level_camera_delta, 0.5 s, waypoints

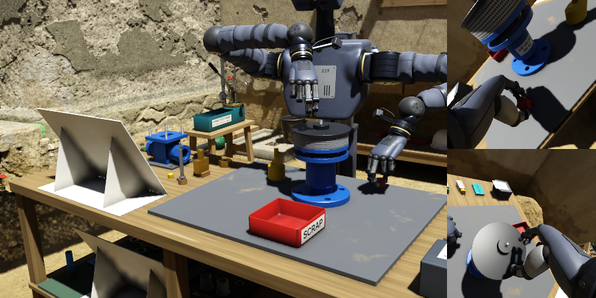R 225 270 1307, 0 100 1, -5 1 -100, 56, tips 15 11 124, 24 82 125, 6 82 125, -10 40 66, -21 39 60. L 431 489 1314, 0 100 0, 83 0 55, 25, tips 15 -26 124, 24 -65 126, 6 -66 125, -10 -43 56, -22 -42 51. Camera 536, -1 27 96, 100 5 0

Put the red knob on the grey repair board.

R531498485499495500501t500500500i500500500m500500500r500500500l500500500 L500519499500506500485t501488497i499505498m500506498r500500500l500500500
